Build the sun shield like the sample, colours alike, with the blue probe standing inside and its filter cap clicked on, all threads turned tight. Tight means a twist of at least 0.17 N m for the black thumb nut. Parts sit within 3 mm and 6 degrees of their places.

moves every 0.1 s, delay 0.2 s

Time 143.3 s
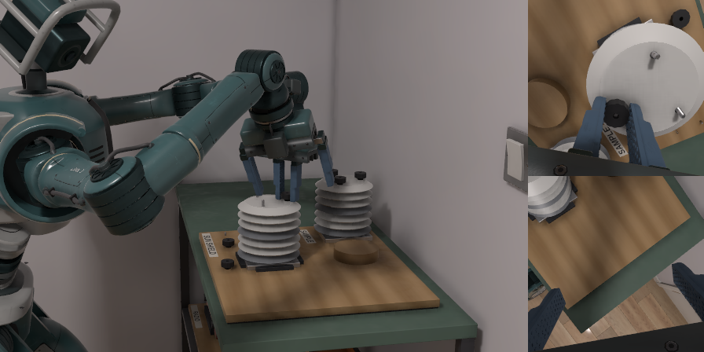C515 R512592565526591531595482473110e452576500 L512613626501600500414501552022e462573680

L500500500500527500500
L500500500500511500500
L500500500500503500500
hold
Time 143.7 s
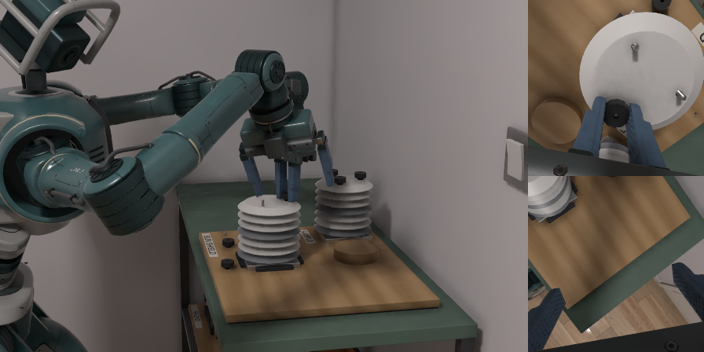C515 R512592565526591531595482473110e452576500 L512613625501600500435501576022e462572680

hold
L500500500500501500515
hold
L500500500500500500500
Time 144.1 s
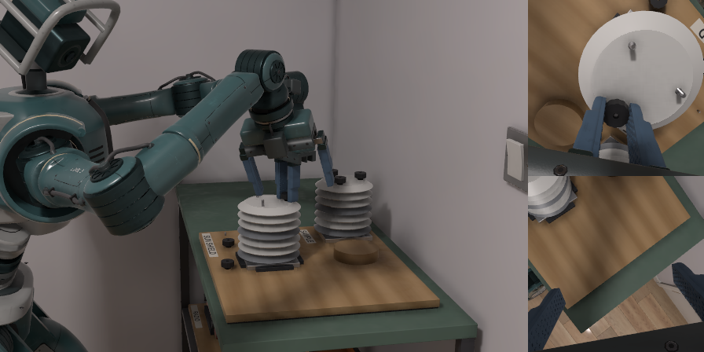C515 R512592565526591531595482473110e452576501 L512613625501600500437501578022e462573680

hold
hold
hold
L500495500
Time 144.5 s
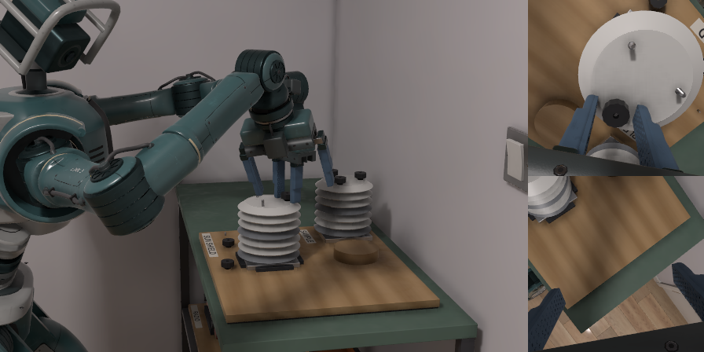C515 R512592565526591531595482473110e452576501 L512613625501600500437501578037e462573680

L500490500500499500500
L498485501499493500500
L495483502499484501500
L492486505498470501500
L489493507497458502500
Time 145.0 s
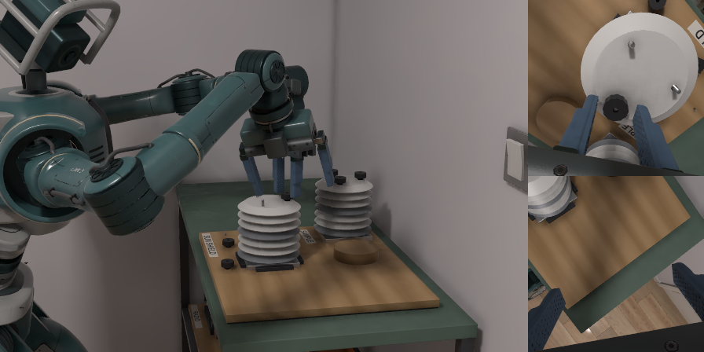C515 R512592565526591531595482473110e452576501 L511609626501600499432501573037e461570680

L488499508496451502500e497500524
L487501508496449503503e496501525
L487501507496449503500e496501523
L487502507496449504500e496503522
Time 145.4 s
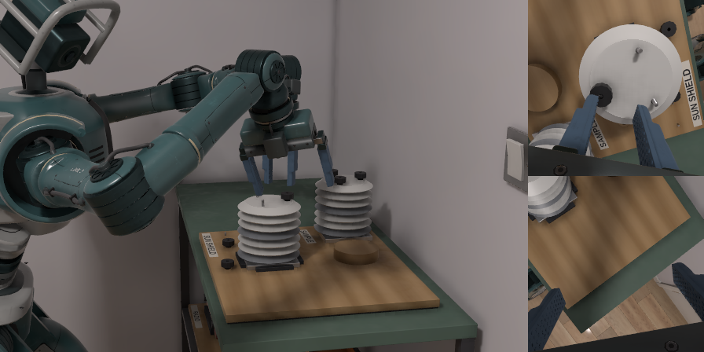C515 R512592565526591531595482473110e452576500 L507606628500600495405501530037e461570687

L487502508497449506500e494501522
L486502508496449507500
L487502507496449507500
L487502507496449507500
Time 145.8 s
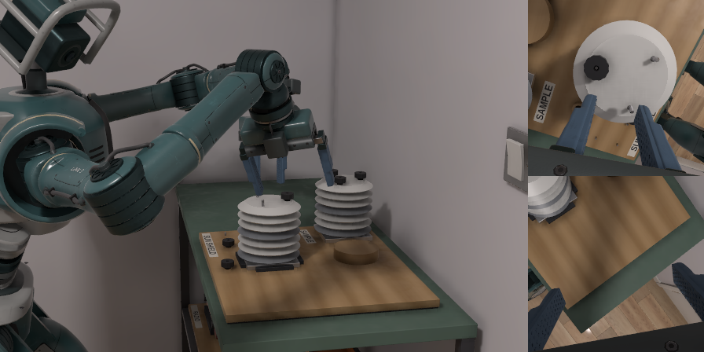C515 R512592565526591531595482473110e452576500 L502607631500599489409495458040e459570696

L487502508496449508500e493499519
L487502508496450509500e491497520
L486501508496450510500
L486501507496450511500
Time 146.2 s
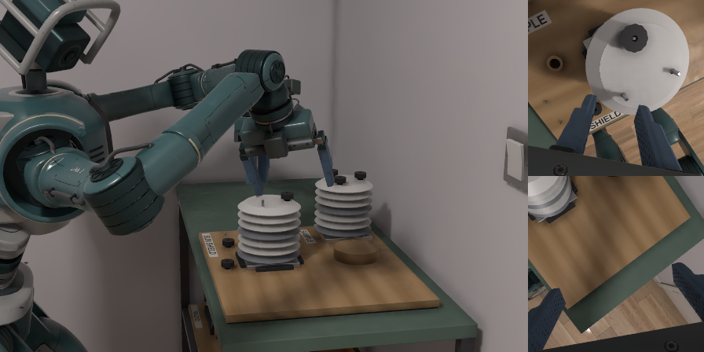C515 R512592565526591531595482473110e452576500 L496608635500598482471483406040e455571707

L487502507496450512500
L487502508497450512500e490497517
L487502508497450513500e488495518
L487501508496451514500e488495517
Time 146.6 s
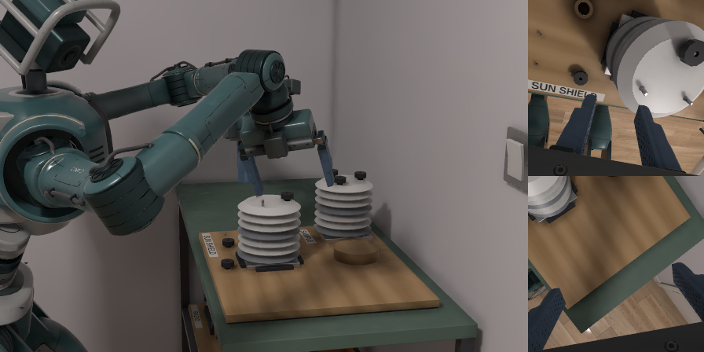C515 R512592565526591531595482473110e452576501 L490609638500597476543478412040e452571715

L486502508496451515500
L487503507496453514500
L489511505497461511500
L492521504498472509500
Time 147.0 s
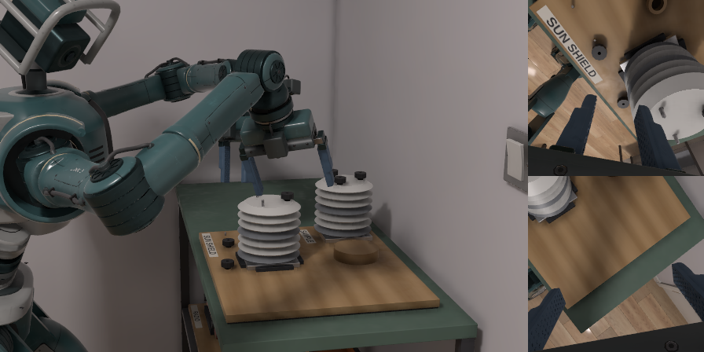C515 R512592565526591531595482473110e452576501 L484609642499596470593489464040e446569722

L496533502499484505500
L499541501500494502500
L500544500e501518503
L500542500500500500500e501518502
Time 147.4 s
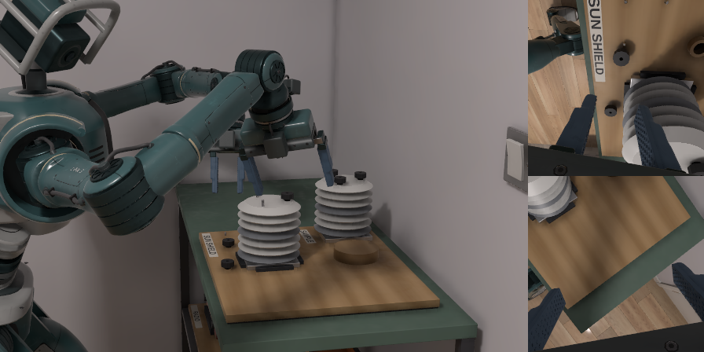C515 R512592565526591531595482473110e452576500 L482620643500595468600499498040e445575726

L500532500e500513502
L500521500
L500510500
L500503500
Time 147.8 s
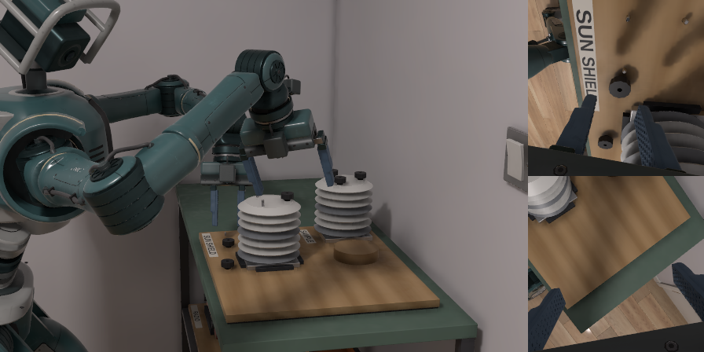C515 R512592565526591531595482473110e452577501 L482635643500595468600500499040e445580726

hold
hold
L500502500
L501505500
L501510500
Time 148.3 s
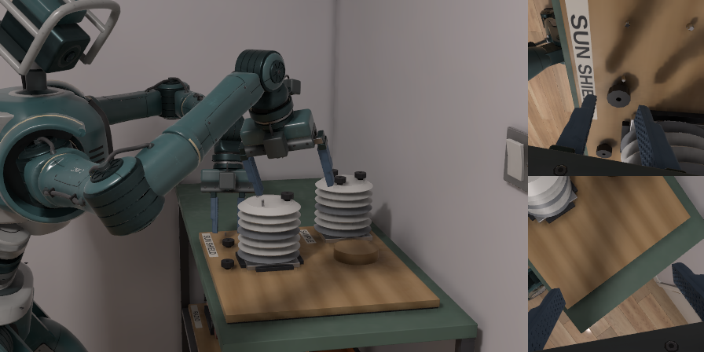C515 R512592565526591531595482473110e452576501 L482637643500595468600499499040e445581726

L501512500499500500500
L501511500
L501508500
L500504500
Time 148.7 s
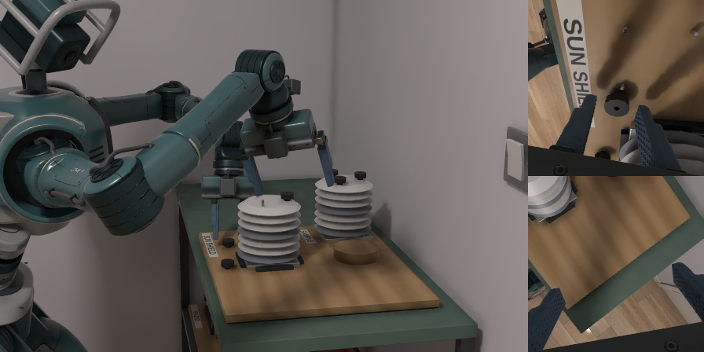C515 R512592565526591531595482473110e452576501 L482641643500594467600499499040e446583726

hold
hold
L500500500500500500460
hold
hold
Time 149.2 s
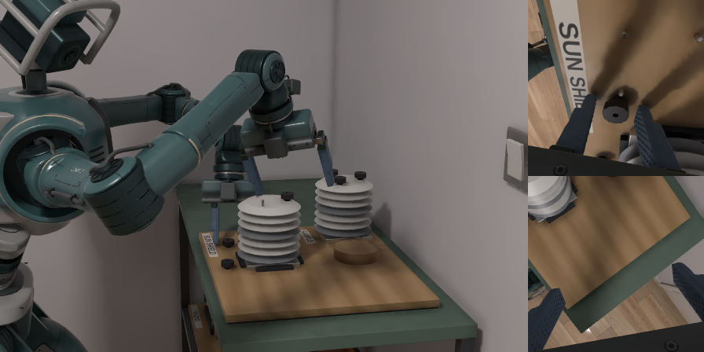C515 R512592565526591531595482473110e452576501 L482643643500594467600499499040e446584726

hold
hold
hold
L500499500
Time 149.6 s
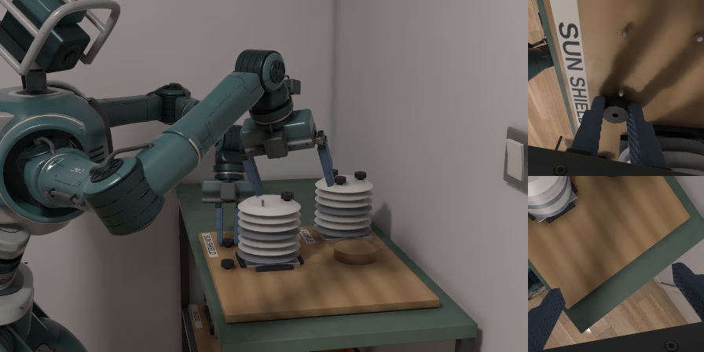C515 R512592565526591531595482473110e452576501 L482643643500594467600499499023e446584726

L500494500
L500488500
L500486500
L500487500
L500492500
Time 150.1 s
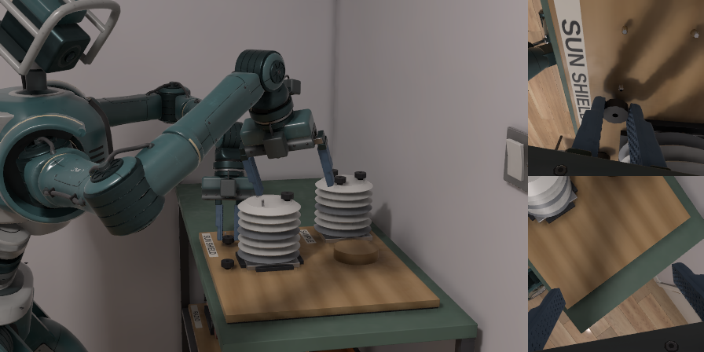C515 R512592565526591531595482473110e452576501 L482639643500594467600499499023e445582726

hold
hold
L500492500
L500482500
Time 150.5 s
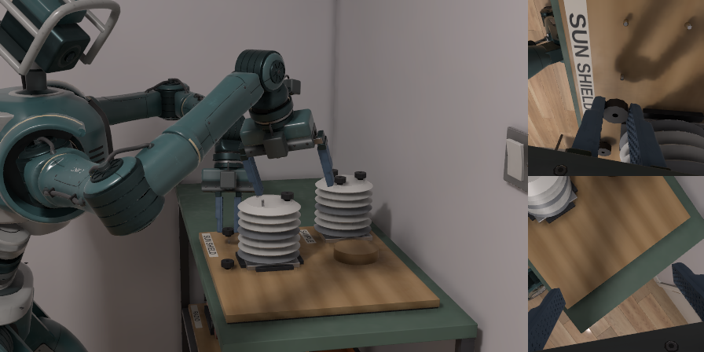C515 R512592565526591531595482473110e452576501 L482637643500594467600499499023e445581726

L500466500
L501453500
L503449497e501472493
L506455491501499500500
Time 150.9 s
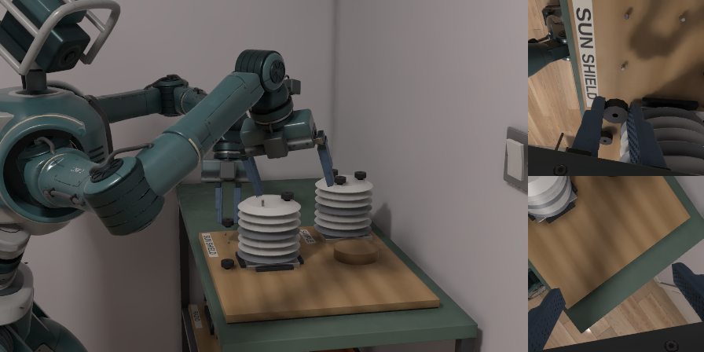C515 R512592565526591531595482473110e452576501 L482629643500594467600499499023e445578726

L514466479501497500500
L521477468500495500500
L526486461499494500500
L527492460500493499500
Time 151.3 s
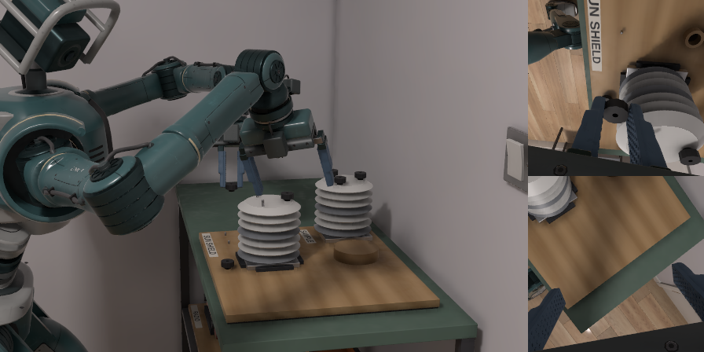C515 R512592565526591531595482473110e452576500 L486609637501595468600500502023e449567717

L526497461500493499500
L523500465499494499500
L516503476499496499500
L509505488
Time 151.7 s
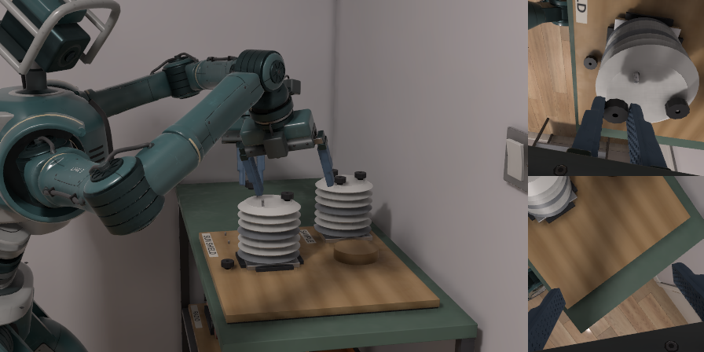C515 R512592565526591531595482473110e452576500 L495606622504595468600500510023e455565704

L504504496500499500500
hold
hold
hold
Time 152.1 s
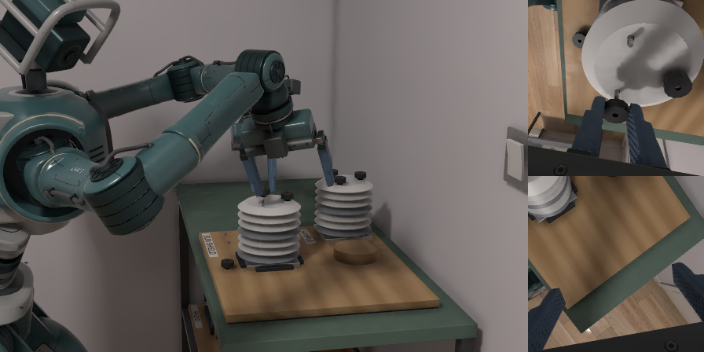C515 R512592565526591531595482473110e452576501 L500607615505594467599499514023e458566696

L500501501
L500503500e498497502
L500505500e499500502
L500505500e499500502
L500506500499499500500e500502502
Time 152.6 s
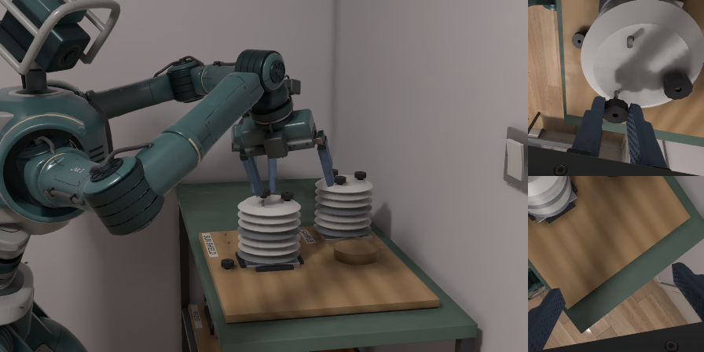C515 R512592565526591531595482473110e452576500 L500608615505594467599499514023e458565697

L500505500e500503502
L500506500500500500500
L500505500
L500504500
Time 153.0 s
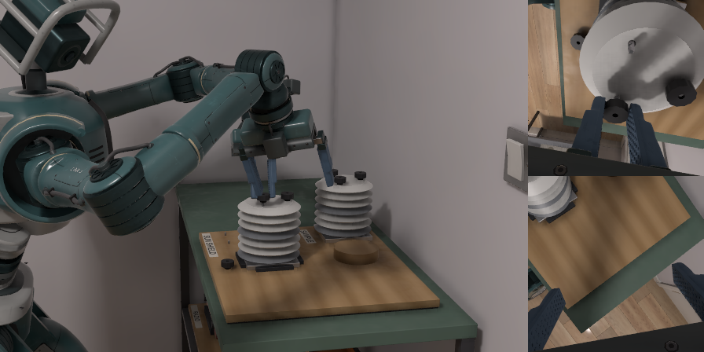C515 R512592565526591531595482473110e452576501 L500610615506594467599499515023e458566697

hold
hold
L501502500509498501511
L501503500519496503500
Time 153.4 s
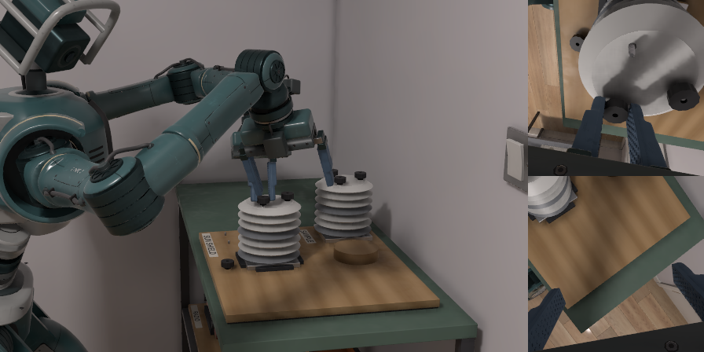C515 R512592565526591531595482473110e452576501 L500611615505594467599499514023e458567697

L501502499523495504500
L500500500521496504500
L500500501513498502500
L500500500505499501500
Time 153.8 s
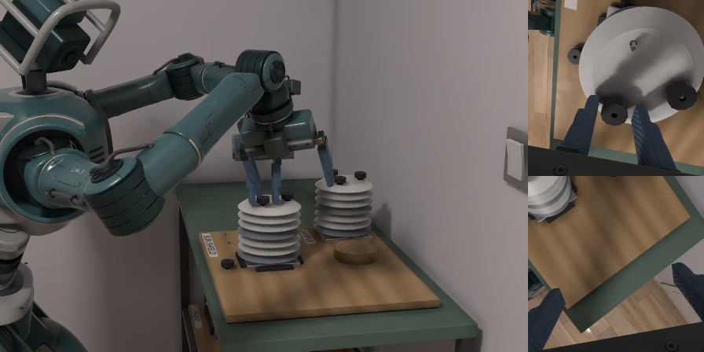C515 R512592565526591531595482473110e452577501 L500612615502600494598499520034e459561682

hold
hold
L500500500500525500478
L500500500500549500500e501504501
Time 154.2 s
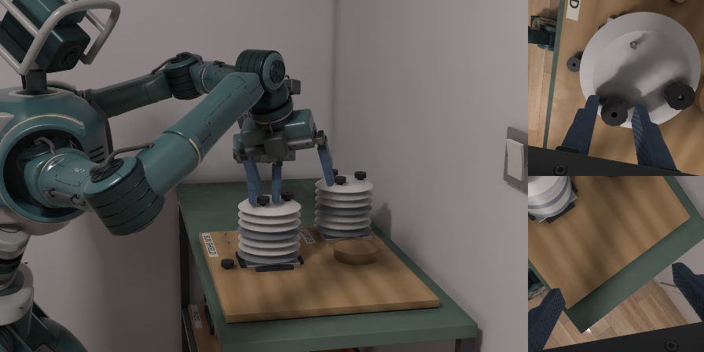C515 R512592565526591531595482473110e452577501 L500612615501600499598499521034e459561679

L500501500500560500500
L500500500500561499500
L500500500500561500500e502506500
L500500500500561500500
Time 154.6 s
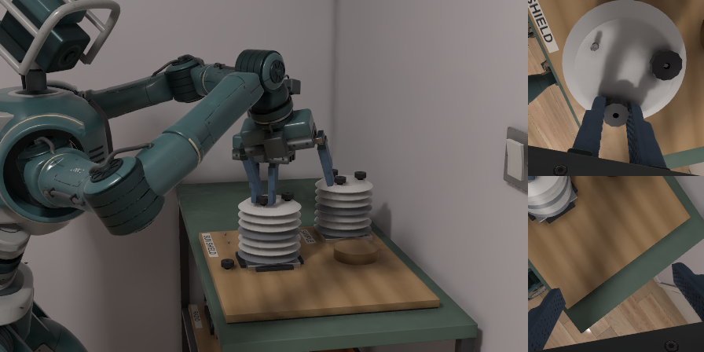C515 R512592565526591531595482473110e452576501 L500612615500600499590499456022e459563679

L500500500500561500500
L500500500500561500500e501504499
L500500500500561500500
L500500500500561500500
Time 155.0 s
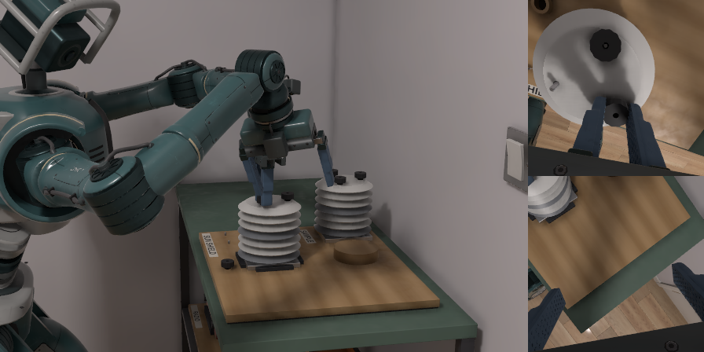C515 R512592565526591531595482473110e452576500 L500612615500600500523500403022e460566679

L500500501500561500500e501503500
L500500501500561500500
L500500501500560500500
L501500501500560500500
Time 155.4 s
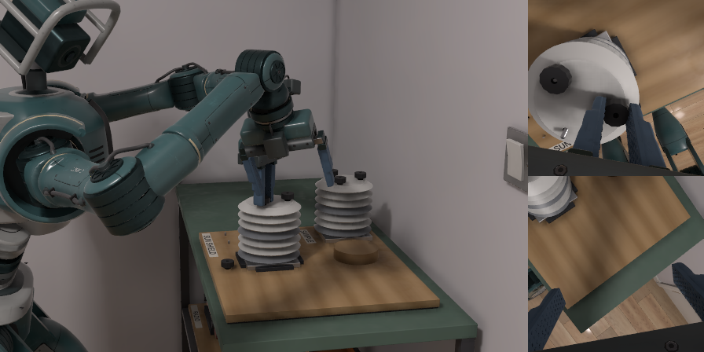C515 R512592565526591531595482473110e452576501 L500612615500600500430500428022e461568679

L501500500501561499500e500502500
L501500500500561499500
L501500501500561500500
L501500501500560500500e500501501
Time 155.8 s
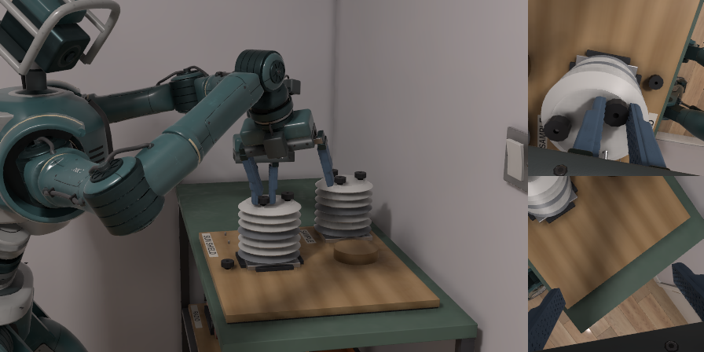C515 R512592565526591531595482473110e452576501 L500612615501600500400501508022e461570679

L501500501500561499500
L501500501500561499500
L501500501500561499500
L501500500500561499500e500502502
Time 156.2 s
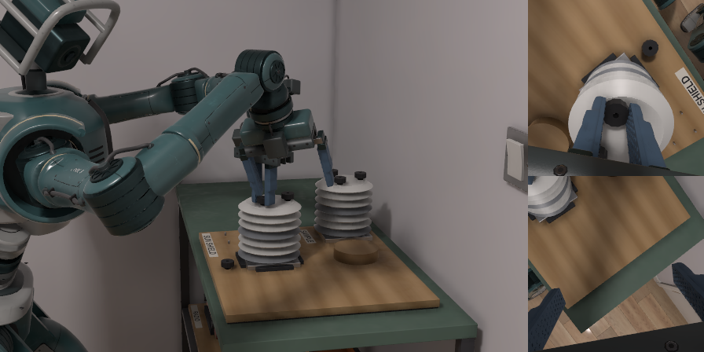C515 R512592565526591531595482473110e452576501 L500612615501600500443501582022e461571679

L501500500500561499500
L501500500500561499500
L501500500501561499500e500500500
L501500500501557499500
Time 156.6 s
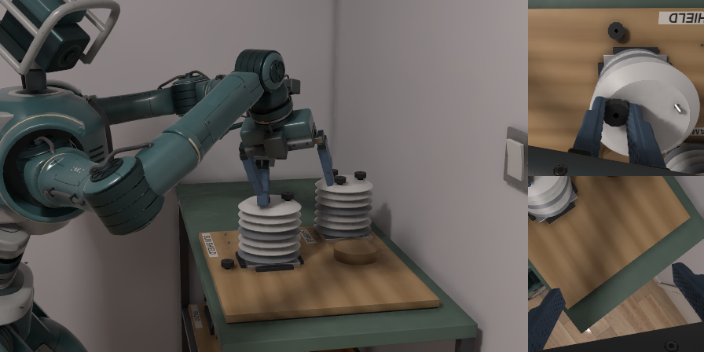C515 R512592565526591531595482473110e452576501 L500612615501600499527501596022e462573679

L501500500500536499500
L501500500500510499512
L501500500500477499500
L501500500500452500500e500496498
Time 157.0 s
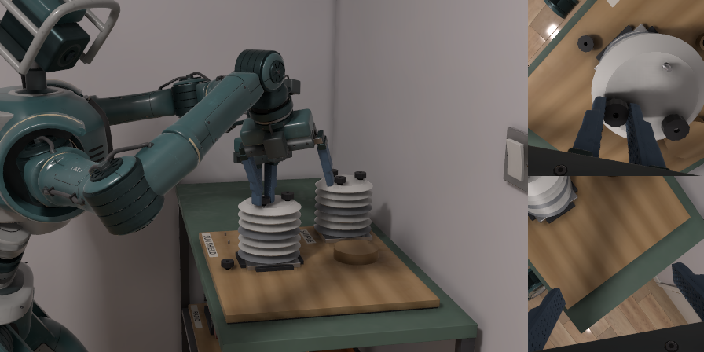C515 R512592565526591531595482473110e452576500 L500612616501600499572500570028e462573679

L500500500500440500500
L500500500500439500500
L499500500500439500500e499497501
L500500500500438500500
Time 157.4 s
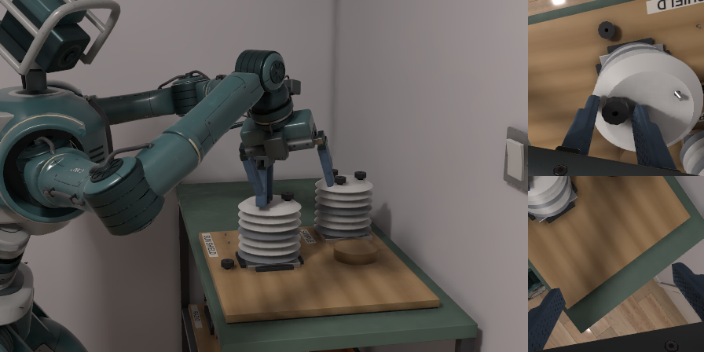C515 R512592565526591531595482473110e452576500 L500612615502600499514500599034e462572679

L500500500500438500500
L500500499499438501500e499496500
L500500499499438501500
L500500500500438500500
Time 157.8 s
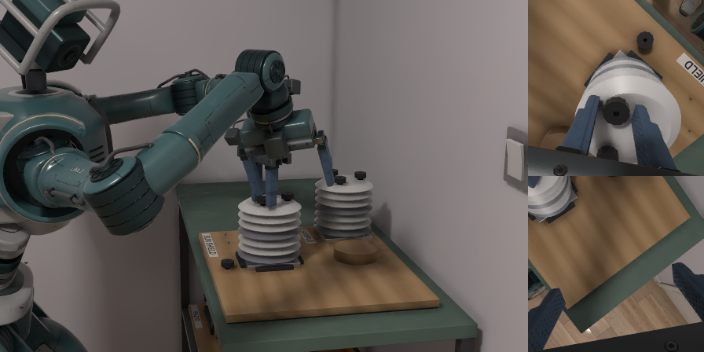C515 R512592565526591531595482473110e452576500 L500612615501600500432501574034e462571679

L499500500500439500500e499496501
L500500500500439500500
L500500501500438500500
L500501500500439500500e499496500
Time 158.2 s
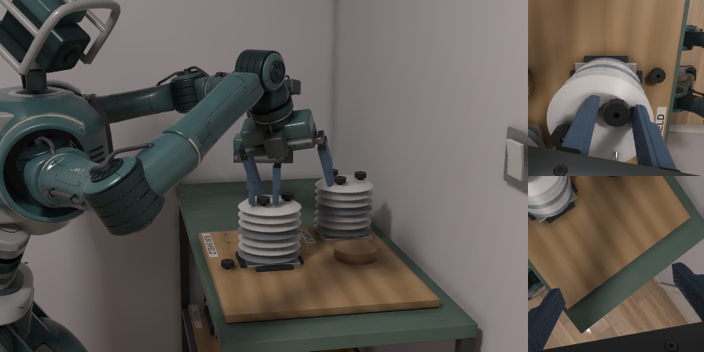C515 R512592565526591531595482473110e452576500 L500612615501600500402501482034e461569679

L500500500499439500500
L500499500499439500500
L500500500500438500500e498493500
L500500500500438500500
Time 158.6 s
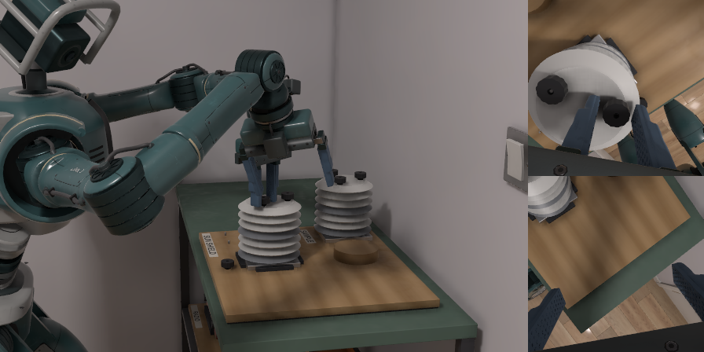C515 R512592565526591531595482473110e452576501 L500612615501600499442500418034e461568679

L500500500500438500500
L500500500499438500500
L500500500499438500500e498493501
L500500500500439500500
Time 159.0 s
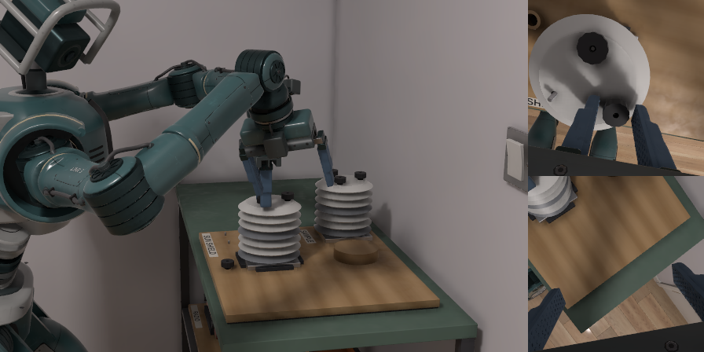C515 R512592565526591531595482473110e452576500 L500612615501600500539499408034e460566679

L500500500500438500500
L500500500500439500500e497492500
L500500501499438500500
L500500500500447500478
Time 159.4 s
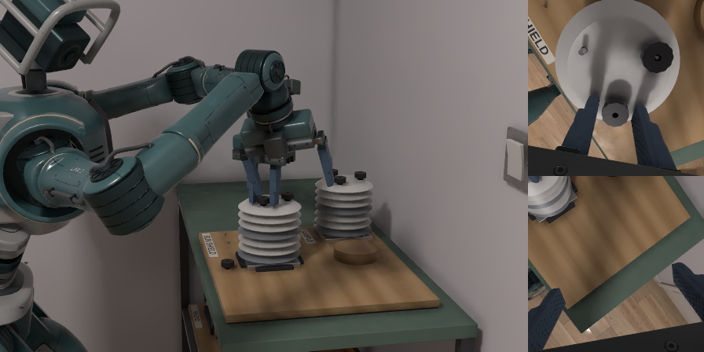C515 R512592565526591531595482473110e452576500 L500612615501600500596499472034e459562679

L500500500500488500500
L500500500500533500500
L500500500500556500500e501504501
L501500500500561500500
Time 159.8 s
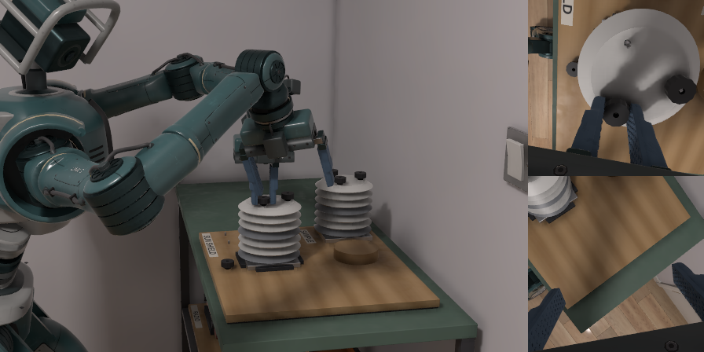C515 R512592565526591531595482473110e452576500 L500612615501600500600499503024e459561678

L501500500500562500500
L501500500500562500500
L500500500500561500500e501504501
L500500500500561500500
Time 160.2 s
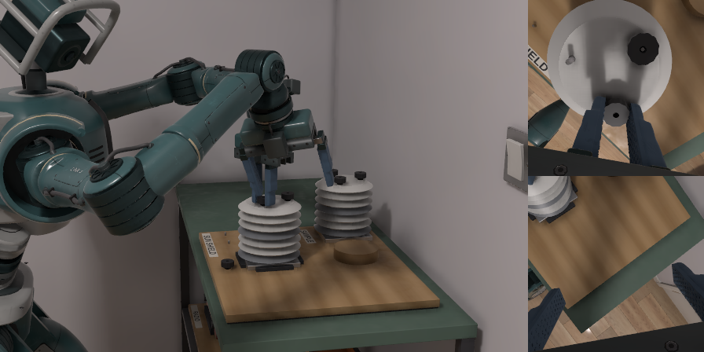C515 R512592565526591531595482473110e452576501 L500612615501600500557499418023e460565679

L501500500501562500500
L501500500501562500500e501506499
L501500500500561500500
L500500500500561500500e501503500
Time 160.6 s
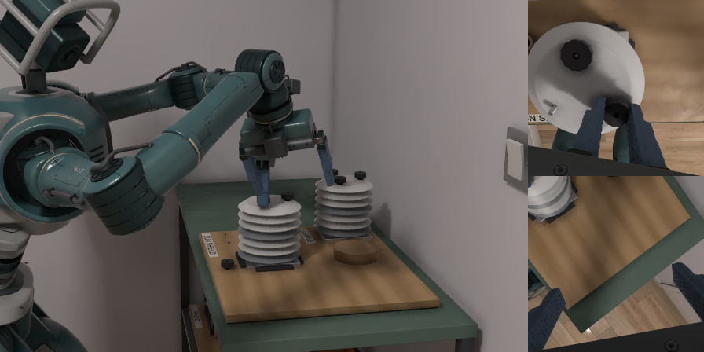C515 R512592565526591531595482473110e452576500 L500612615501600500482500402023e461567679

L500500500501561500500
L500500500501561499500
L501500500500562499500e500502501
L501500500500562500500
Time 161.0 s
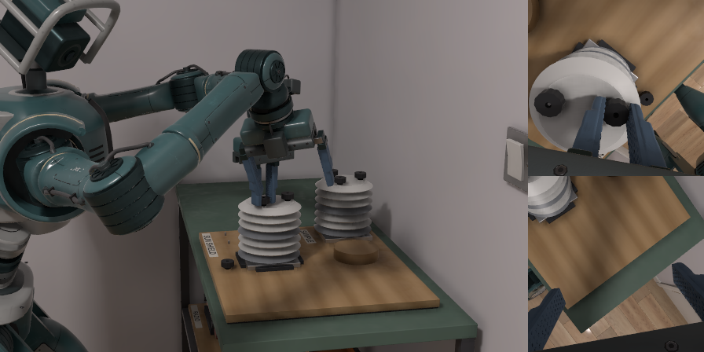C515 R512592565526591531595482473110e452576500 L500612615501600500413500451023e461569679

L501500500501562500500
L500500500501561499500
L501500500500561499500e500501501
L501500500500562500500
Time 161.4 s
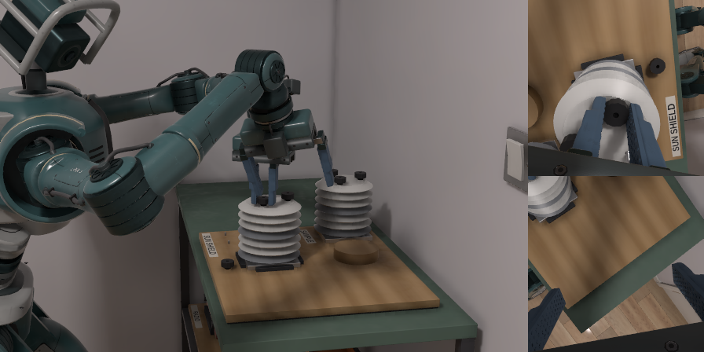C515 R512592565526591531595482473110e452576500 L500612615501600500407501538023e461570679

L501500500500562500500
L501500500500561500500e500503501
L500501500500563500500
L500501500500562499500
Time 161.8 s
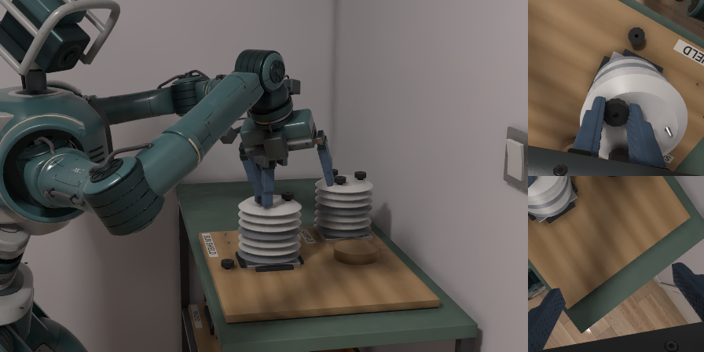C515 R512592565526591531595482473110e452576501 L500612615501600500482501598023e462572679

L500501500500561499500e500499501
L501500500500558500500
L501500500500538500500
hold
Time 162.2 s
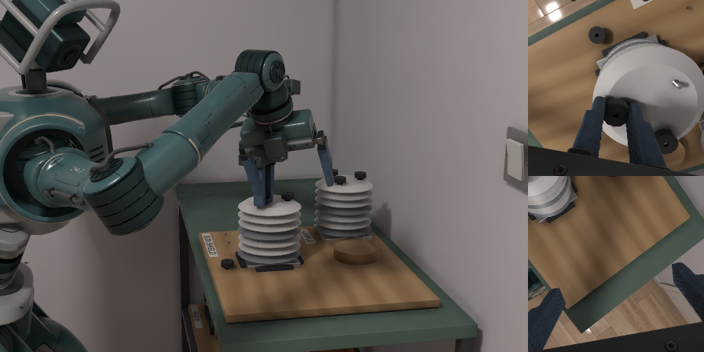C515 R512592565526591531595482473110e452576500 L500613615501600499564500577023e462572679

hold
hold
L501500500500475500511
L501500500500451500500
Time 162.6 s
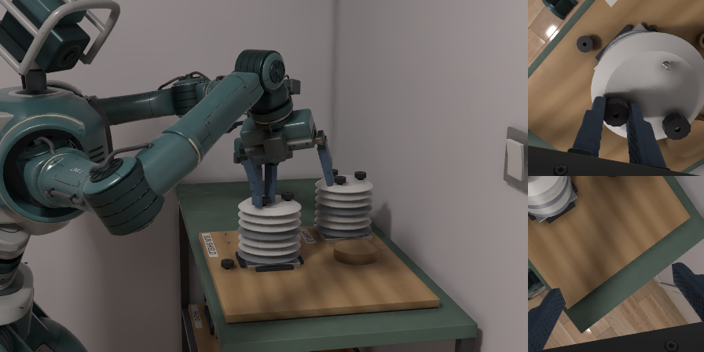C515 R512592565526591531595482473110e452576501 L500613615501600499573500568023e462573679

L500500500500439500500e500496499
L499500500500439500500
L500500500500438500500
L500501500500439500500
